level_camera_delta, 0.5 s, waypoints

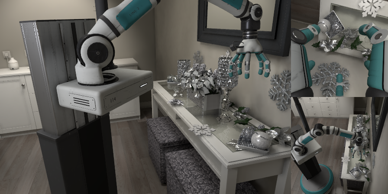R 449 247 968, 2 99 -13, 49 10 87, 130, tips 0 -73 147, 69 -22 147, 43 59 147, -43 59 147, -69 -22 147. Camera 558, -2 33 94, 100 5 0

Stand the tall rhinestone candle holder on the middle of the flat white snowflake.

R490410573513500494501t500500500i500500500m500500500r499500500l500500500
